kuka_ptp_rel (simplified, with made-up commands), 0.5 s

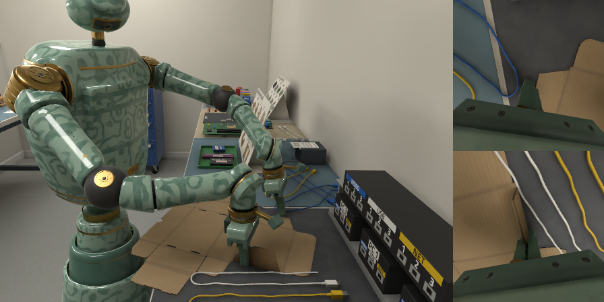R joints 59 18 -53 64 82 -107 68, 580 -173 817, 7 2 -100, -1 -100 -2, 2. L joints 83 11 -105 55 94 -67 70, 626 96 816, 27 -1 -96, -1 -100 1, 0. Torso joints 327. Base. Camera 748 -819 1340, -30 89 -34, 94 33 2

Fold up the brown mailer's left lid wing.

R: PTP_REL {A1 -0.10, A2 0.19, A3 0.01, A4 0.42, A5 0.08, A6 -0.12, A7 0.21}
R: GRIP(0.1)
L: PTP_REL {A1 2.27, A2 0.24, A3 0.42, A4 3.13, A5 1.00, A6 -2.89, A7 3.10}
L: GRIP(0.4)
SET_base({forward 0.0, left 0.0, turn_left -0.04})
